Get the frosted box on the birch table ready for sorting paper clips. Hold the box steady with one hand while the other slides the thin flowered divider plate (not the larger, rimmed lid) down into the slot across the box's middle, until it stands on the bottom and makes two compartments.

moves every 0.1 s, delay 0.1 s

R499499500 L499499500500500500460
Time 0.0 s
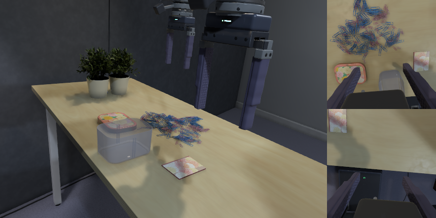C519 R528528343500600500560500420080e507465329 L516528451500600500560500420080e496465436

R500499507 L500499495497498498460
R501499519 L501498487492496496460
R502499535 L501496477485493494500
R502499550 L502491468479491491460
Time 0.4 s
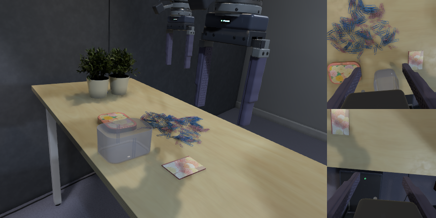C519 R529528348500600500560500420080e508465332 L517528448503600493563492423073e495465437

R500499560 L503485464475490489468
R497499564 L504479464473490489500
R493499564 L504473466473491489500
R490499564 L503468469474491489500
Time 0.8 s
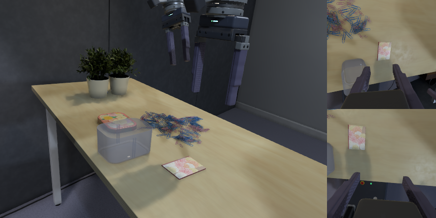C519 R529528375500600499560500420080e511465358 L518520432521588457570455444037e485465443

R489499558 L502466473476493490500
R489499548 L500468479480495492500
R490499536 L500474485485497494500
R492499526 L499480490489498496500
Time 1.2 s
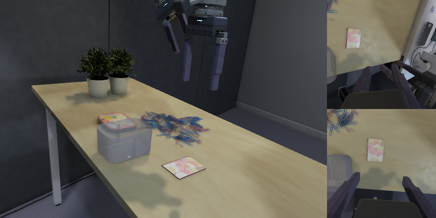C519 R525528396500600499560499420080e509465377 L518509423534569436567435466037e478465446

R495499514 L500487495494499497500
R498499505 L500494497497500499500
hold
L500499499500500500500
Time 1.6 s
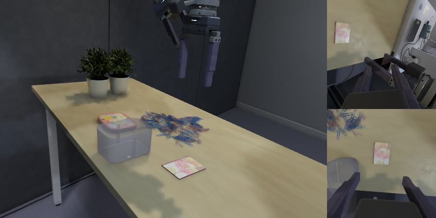C519 R524528400500600500560500420080e508465381 L518506422536564432566431470037e477465447

hold
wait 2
L499498498
R500499498
hold
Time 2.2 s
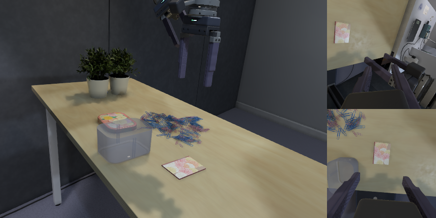C519 R524528400500600500560500420080e508465380 L518506422536564432566431470037e477465446

L500499499
hold
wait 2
R499502500 L500501499
R499506499e500508500 L500506499e500508500
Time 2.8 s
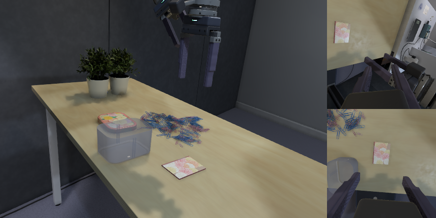C519 R524528400500600500560500420080e508466380 L518506422536564433566431470037e477466446

R500512499e500513500 L499512499e500513500
R500517499e500518500 L499517500e500518500
R500522500e500521500 L499522500e500521500
R499527500e500523500 L500526500e501523499
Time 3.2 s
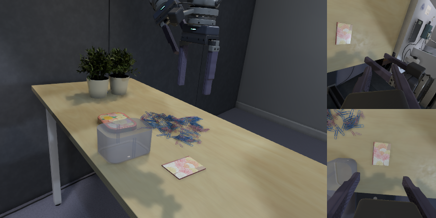C519 R524535400500600500560500420080e508472380 L518513422536564433566431470037e477472446

R500529500e500524500 L500529499e501524497
R500529499e500523500 L500527499e501523498
R500530499e500523500 L499527499e500523499
R499529499e500524499 L499526500e500524500
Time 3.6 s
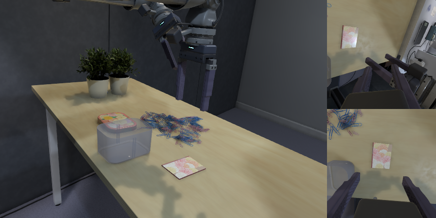C519 R524544400500600500560500420080e508480380 L518522422536566433567432469037e478480446

R499529499e500524500 L499525499e500524500
R500528499e500523500 L500524499e500523500
R500530500e500523500 L500526499e500523499
R500530500e500523500 L500526500e501523500
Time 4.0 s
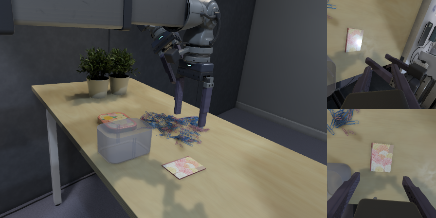C519 R524554400500600500560500420080e508490380 L518532422536565433567432469037e477490446

R499529500e500523500 L500526500e500523500
R499529499e500523500 L499525500e500523500
R500529499e500523500 L499525499e500523499
R500528499e500523500 L499524499e500523500
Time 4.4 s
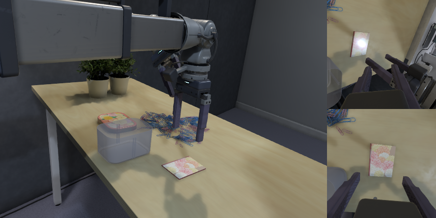C519 R524565400500600500560500420080e508502380 L518544422536566434567432469037e477502446

R500528499e500523500 L500525499e500523500
R499530499e500524500 L500526500e500524500
R500529500e500523500 L500526499e500523499
R500529500e500523500 L500525499e500523499
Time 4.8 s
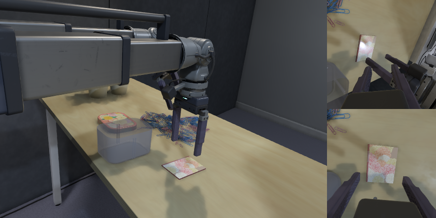C519 R524575400500600500560500420080e508512380 L518554422536566434567432469037e478512446

R500528500e500523500 L499524499e500523500
R499525499e500523500 L499522500e499523501
R499521499e500522500 L499517500e499522502
R500514499e500515500 L500511500e499515502
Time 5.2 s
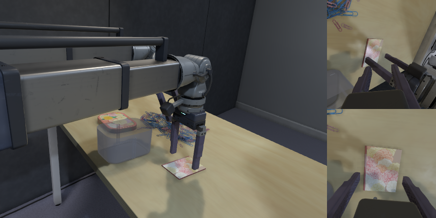C519 R524585400500600500560500420080e508522380 L518563422536564433566431470037e477522446

R500505500e500506500 L500504499e500506500
hold
hold
hold
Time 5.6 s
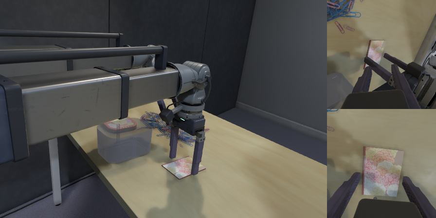C519 R524587400500600500560500420080e508524380 L518564422536564433566431470037e477524446

hold
R500501499 L500501499
R500504499e500506500 L500504499e500506500
R500506499e500507500 L500506500e500507500
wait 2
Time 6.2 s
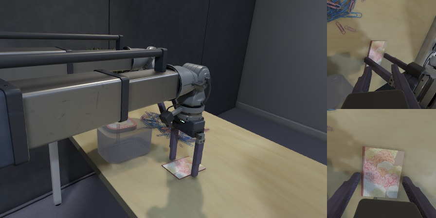C519 R524589400500600500560500420080e508526380 L518566422536564433566431470037e477526446

hold
hold
hold
R500499500500500500489
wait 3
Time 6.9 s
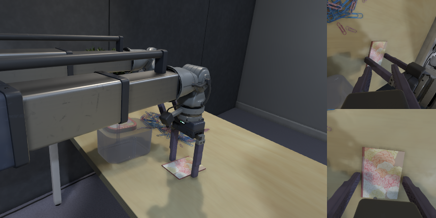C519 R524589400500600500560500420080e508526380 L518566422536564433566431470037e477526446

hold
hold
R499499499500500500494
hold
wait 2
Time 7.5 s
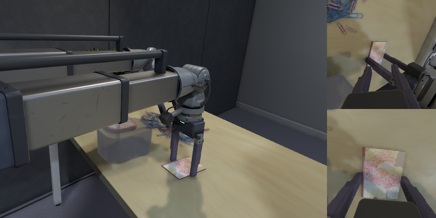C519 R524589400500600500560500420073e508526380 L518566422536564433566431470037e477526446

R500499500
R500495500e500496500 L499495499e500496500
R500487500e500489500 L499487499e500489500
R500478499e500481499 L500478499e500481500
R499472499e500477499 L500471499e499477502
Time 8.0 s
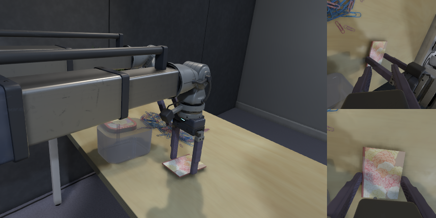C519 R524584400500600500560500420073e508522380 L518562422536564433566431470037e477522446

R499468499e499476499 L500468499e499476503
R500469500e500476500 L499470500e499476502
R500469500e500476500 L500472500e500476501
R500469500e500477499 L500472500e500477501
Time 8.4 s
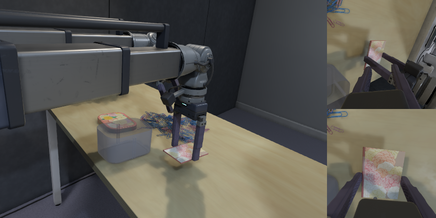C519 R524574400500600500560500420073e508511380 L518551422537563432566430471037e477511447

R500471499e499477499 L500474499e500477500
R500476499e500478499 L499479499e501478498
hold
hold
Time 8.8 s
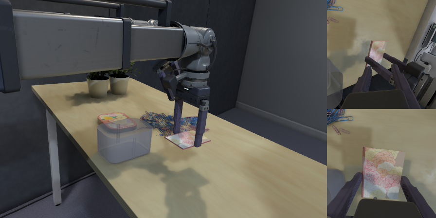C519 R524566400500600500560500420073e508503380 L518543422536564433566431470037e477503446

hold
hold
hold
R498498500503497503500
R496498501506493507500
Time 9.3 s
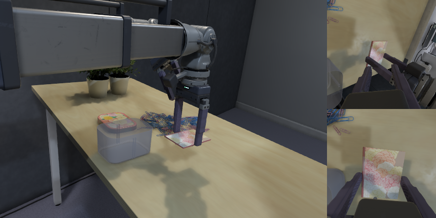C519 R524566400500600500561500420073e509503380 L518544422536564433566431470037e477503446

R494496501510489511500
R492493501513486514500
R491489501514484516500
R491486502515484517500
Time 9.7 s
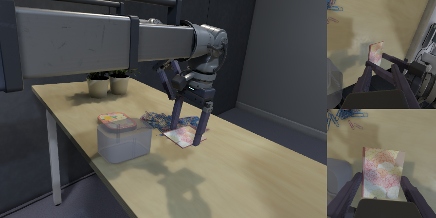C519 R522565401486598511570518430073e514503375 L518544422536564433566431470037e477503446

R492482502514484517500 L500499500
R492479502514484517500
R491476502515484516500
R491474502515484516500 L499499498
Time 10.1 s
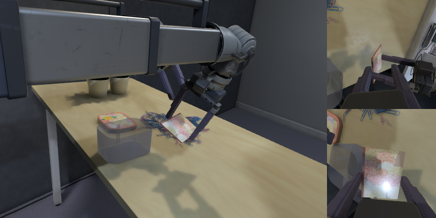C519 R518557402457586526575551458073e528503368 L518544422536564433566431470037e477503446

R491473502513485515500 L497499491
R493473502512486514500 L495499481
R495481500508491509500 L493499472
R498491499 L492499468
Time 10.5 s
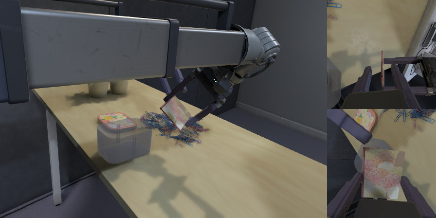C519 R515547403435570530569570484073e537503368 L517544417536564433566431470037e475503440

R499497499500500501500 L493499471
L495499479500500500464
R500499500500500500500 L497499490
hold
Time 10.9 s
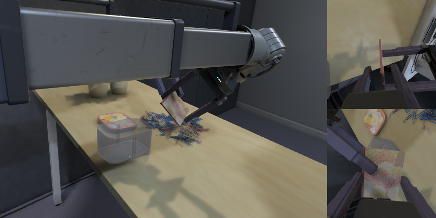C519 R515546403434569530568572486073e537503368 L514544407536565433566432470037e472503432

R499499500
hold
hold
hold
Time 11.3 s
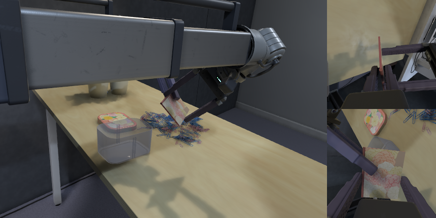C519 R515546403434569530568572486073e537503368 L514544407536564433566431470004e472503432

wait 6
L499499500
hold
hold
R500499499500500500510
hold
hold
hold
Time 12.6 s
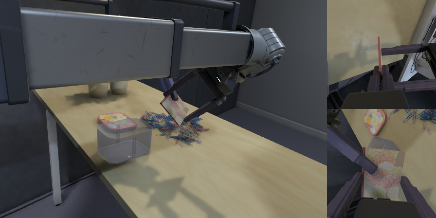C519 R515546403434569530568572486073e537503368 L514544407536564433566431470003e472503432

hold
hold
R503499495 L498499500
R509500487500499499500 L495499501500499501500
R504505492502495495500 L480500505498494504500
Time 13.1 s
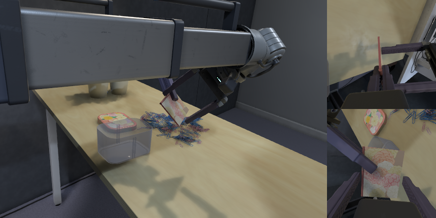C519 R516546402434569530568572486080e538503366 L514544407536565433567432470003e472503432

R490511509504489490500 L459502512497488510500
R476516525505484485500 L444504517495482514500
R472519532505481482500 L440506518494479517500
R472520532506480481460 L446507515494478518500
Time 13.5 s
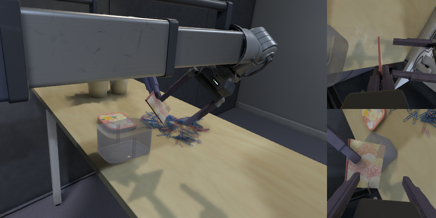C519 R511552406441577523580561502080e528503377 L497545413539567437580441487003e453503434

R475519530506480481460 L454508513494478518500
R477517527506480481460 L464509511494477519500
R479515524506480481500 L474509508494477519500
R481513522507480481500 L484509505494477518500
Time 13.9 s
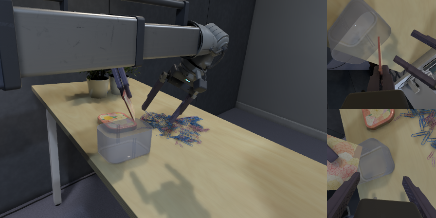C519 R502559419458590514588537529077e510503391 L480549419540572444591464519003e439503433

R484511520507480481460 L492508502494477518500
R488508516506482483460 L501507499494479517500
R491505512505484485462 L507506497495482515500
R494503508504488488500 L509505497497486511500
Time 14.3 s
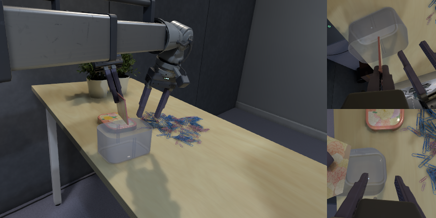C519 R496564427478597513583511555041e495503397 L477552420537578450587490549003e439503430

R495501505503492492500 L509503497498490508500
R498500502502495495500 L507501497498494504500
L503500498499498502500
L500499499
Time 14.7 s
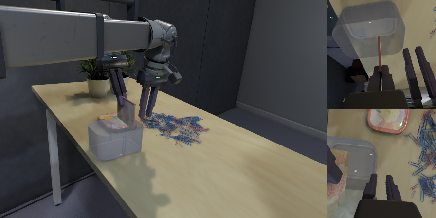C519 R494565429488598515577500564016e490503398 L481554419536580452580500560003e442503429

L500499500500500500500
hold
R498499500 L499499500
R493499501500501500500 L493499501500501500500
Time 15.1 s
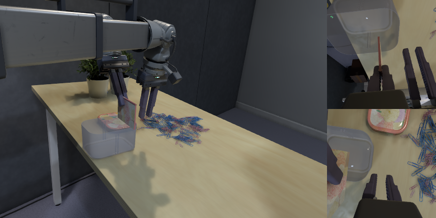C519 R494565429488598515577500564016e490503398 L481554419535580452580500560003e442503429

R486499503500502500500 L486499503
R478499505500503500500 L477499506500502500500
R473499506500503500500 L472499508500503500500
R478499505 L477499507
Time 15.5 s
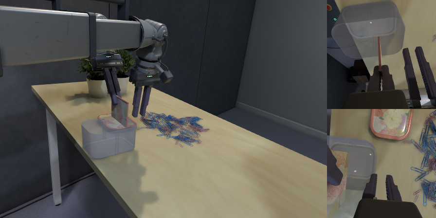C519 R486565431488598515579500562016e483503399 L472554421534580451582500558003e436503431

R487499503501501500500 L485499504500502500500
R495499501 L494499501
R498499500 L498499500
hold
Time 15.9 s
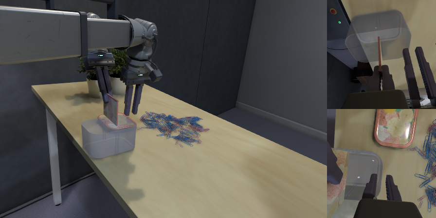C519 R483565432488598516579500561016e479503399 L468554423533580451583500556003e433503433

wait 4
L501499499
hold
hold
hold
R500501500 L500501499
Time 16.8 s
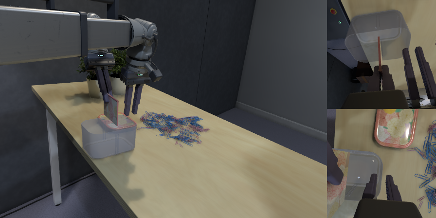C519 R483565432488598516579500561016e480503399 L469554423533580451583500556003e433503433

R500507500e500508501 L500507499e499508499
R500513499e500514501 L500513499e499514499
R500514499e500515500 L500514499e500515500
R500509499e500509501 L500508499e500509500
